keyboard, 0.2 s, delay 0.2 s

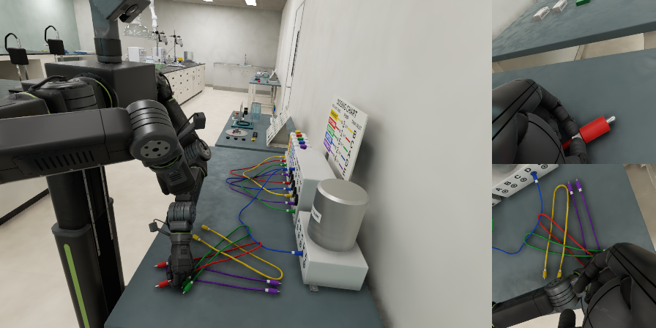R -114 262 511, -19 32 93, 41 89 -22, 11, tips 15 23 90, 14 56 92, 5 37 62, -8 34 55, -18 33 50. L -160 629 524, -27 95 -17, -51 1 86, 0, tips 15 -30 90, 16 -43 91, 5 -37 56, -8 -33 49, -18 -33 45. Base. Camera 628, 4 41 91, 100 -9 0

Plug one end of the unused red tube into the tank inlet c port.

L> r12 thumb 0 2 1 index 0 -1 1 middle 0 -1 -1 little 0 -1 -1
